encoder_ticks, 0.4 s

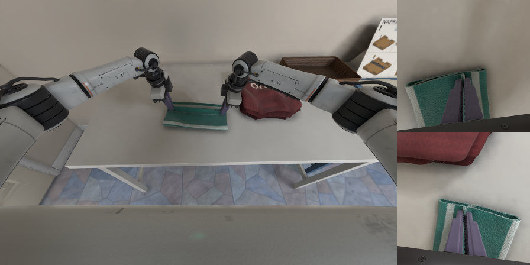R joints 76 24 -83 72 -107 76 -40, 595 -120 832, 18 10 -98, -98 5 -17, 4. L joints 76 23 -83 63 -103 74 -54, 621 140 832, 16 -12 -98, 98 -5 17, 5. Torso joints 354. Base. Head 0 56. Camera 141 0 1311, 56 0 -83, 0 -100 0
2907,2326,1099,2868,836,2907,1594,4,2915,2309,1107,2759,877,2894,1432,5,354,0,0,2048,2049,2684

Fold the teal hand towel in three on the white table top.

2909,2318,1100,2851,834,2902,1584,28,2917,2299,1108,2739,876,2888,1426,28,354,0,0,2048,2049,2684
